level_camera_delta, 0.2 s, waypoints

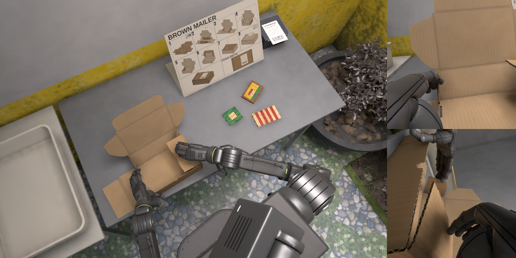R -31 1181 362, -40 74 54, -91 -35 -21, 55, tips 13 4 104, 17 67 105, 3 75 105, -11 75 102, -23 75 92. L -164 1214 241, 36 78 51, 70 14 -70, 81, tips 13 31 89, 18 -108 91, 2 -111 91, -11 -111 87, -26 -105 69. Base. Camera 2050, 0 93 36, 100 0 0

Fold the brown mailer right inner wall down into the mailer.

R498505498500500498499t500500500i503500501m500500500r500500500l500501500 L500511501511500511500t500500501i498499499m503504502r500500501l500500500 B500500500
